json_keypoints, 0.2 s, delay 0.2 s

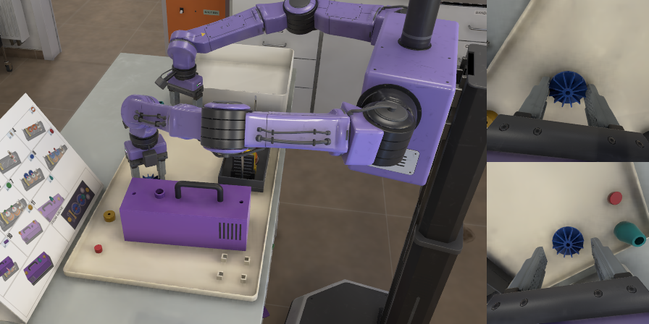R 642 -103 911, 0 0 -100, 98 -21 0, 69. L 615 192 881, 0 1 -100, -72 -70 0, 54. Base. Camera 66 1076 1742, 25 -75 -62, -94 -33 2
{"right": {"points": [642.2, -103.0, 1030.6, 598.6, -93.8, 910.6, 686.0, -112.3, 910.7]}, "left": {"points": [615.3, 191.2, 1000.5, 588.3, 165.8, 880.5, 641.7, 217.7, 880.6]}, "base": [0.0, 0.0, 0.000]}

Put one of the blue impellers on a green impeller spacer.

{"right": {"points": [642.0, -103.6, 1031.0, 598.6, -94.1, 910.9, 685.9, -112.7, 911.1]}, "left": {"points": [587.6, 169.3, 1061.8, 561.9, 145.2, 941.7, 612.7, 194.6, 941.8]}}
